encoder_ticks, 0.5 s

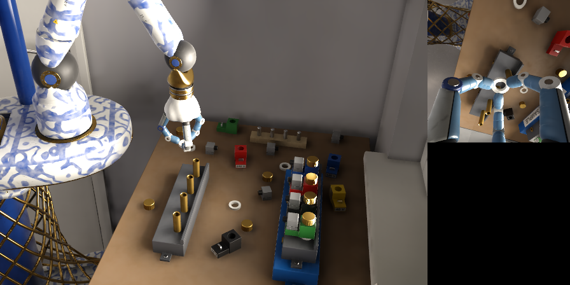R joints 5 15 -13 134 6 32 -1, 365 -93 957, 0 0 -100, 93 -37 -1, 25, tips 0 -18 132, 20 11 133, -18 10 133. Torso joints 586. Base. Camera 299 -1220 1758, 10 81 -58, 99 -13 0
2110,2215,1903,3569,2119,2418,2034,25,0,-18,132,20,11,133,-18,10,133,586,0,0,2048

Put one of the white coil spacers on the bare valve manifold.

2145,2305,1928,3523,2146,2372,1963,11,0,-16,131,15,8,130,-13,8,130,586,0,0,2048
